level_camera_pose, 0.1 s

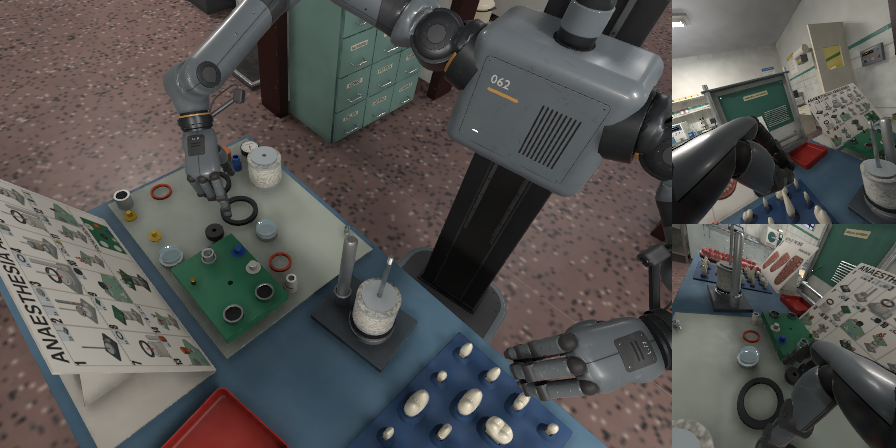R -180 656 608, 25 97 2, 0 2 -100, 71, tips 17 -13 122, 29 106 124, 6 44 78, -13 40 66. L 260 487 202, -55 82 15, 77 44 46, 0, tips 16 -38 123, 24 -49 124, 6 -50 124, -13 -51 121. Base. Camera 723, 6 77 63, 100 -7 0
R455664402525597502500502400071t500500500i500500500m500500500r500500500 L565622300445582515577544546000t500500500i500500500m500500500r500500500 B500500500

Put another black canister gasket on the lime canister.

R455664402525597502500502400066t500507502i500495502m500500497r500500499 Lt500497499i500498500m500500499r499499500
